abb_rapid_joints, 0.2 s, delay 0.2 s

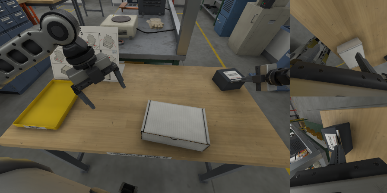R joints 76 39 -93 40 -56 34 -134, 700 -343 902, 65 31 -69, -62 -30 -72, 0. L joints 49 62 -38 128 92 -99 112, 340 214 1004, 2 -26 -97, 80 -57 17, 110. Torso joints 429. Base. Head 16 49. Camera 114 22 1300, 64 18 -75, 27 -96 0
T_ROB_R: MoveAbsJ [76.2,38.5,-93.5,39.7,-56.5,34.5,-133.8], vmax, fine, tool0;
T_ROB_R: g_MoveTo 0.0;
T_ROB_L: MoveAbsJ [49.3,62.1,-37.7,128.2,92.0,-99.4,112.4], vmax, fine, tool0;
T_ROB_L: g_MoveTo 109.5;
Set_torso [429.3];
Set_base [0.0,0.0,0.0];
Set_head [15.5,48.7];

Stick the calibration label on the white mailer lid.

T_ROB_R: MoveAbsJ [81.9,43.9,-97.5,49.2,-60.9,35.5,-125.4], vmax, fine, tool0;
T_ROB_L: MoveAbsJ [49.4,62.1,-37.7,128.3,92.1,-99.4,112.5], vmax, fine, tool0;
T_ROB_L: g_MoveTo 110.0;
Set_base [0.1,0.0,0.0];
